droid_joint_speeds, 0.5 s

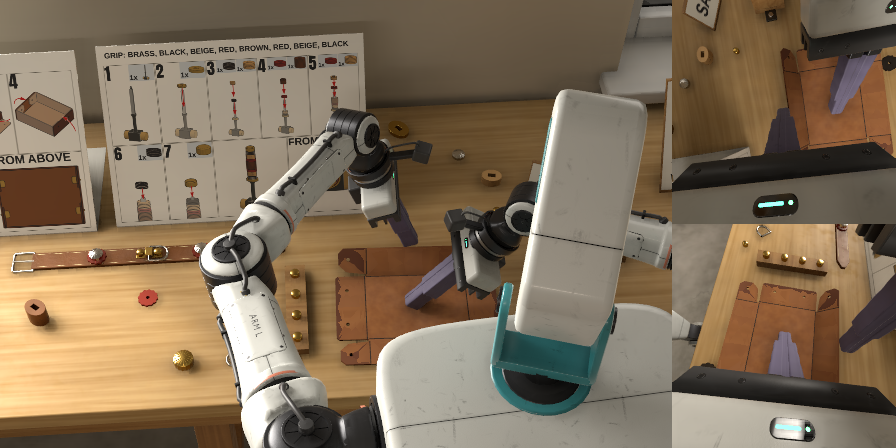R joints 62 28 -77 92 81 -57 -27, 480 35 20, 7 58 -81, 99 -11 1, 0. L joints 78 14 -83 55 95 -76 -59, 582 28 48, -3 -34 -94, -99 12 -1, 0. Torso joints 334. Base. Camera -490 271 1407, 63 -7 -77, -14 -99 -2

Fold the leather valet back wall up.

[0.02, 0.00, -0.03, 0.00, 0.02, 0.02, 0.00, 1.00, 0.00, 0.25, -0.06, 0.55, -0.02, 0.07, 0.30, 1.00, 0.001, 0.000, 0.000, 0.000]
